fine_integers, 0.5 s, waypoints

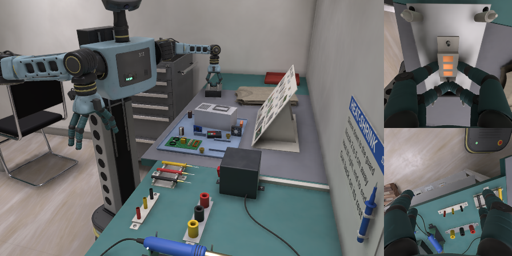R 378 -424 219, 0 0 -100, 0 100 0, 112, tips 19 -66 131, 19 66 131, -19 66 131, -19 -66 131. L 88 682 56, 7 -12 -99, 87 49 0, 26, tips 19 21 131, 19 -21 131, -19 -3 124, -19 7 126. Base. Camera 1098 -873 602, -55 72 -42, 80 60 -2
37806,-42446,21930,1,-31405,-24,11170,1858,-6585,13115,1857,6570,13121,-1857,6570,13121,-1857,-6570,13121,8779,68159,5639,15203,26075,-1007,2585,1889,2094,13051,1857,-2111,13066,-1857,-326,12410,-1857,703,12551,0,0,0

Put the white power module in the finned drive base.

37839,-42386,21951,0,-31389,-24,11170,1858,-6583,13116,1857,6567,13122,-1857,6567,13122,-1857,-6567,13122,8815,68214,5513,15206,26099,-1005,4373,1889,2988,13072,1857,-3056,13098,-1857,-2723,12991,-1857,2455,12994,0,2,-2
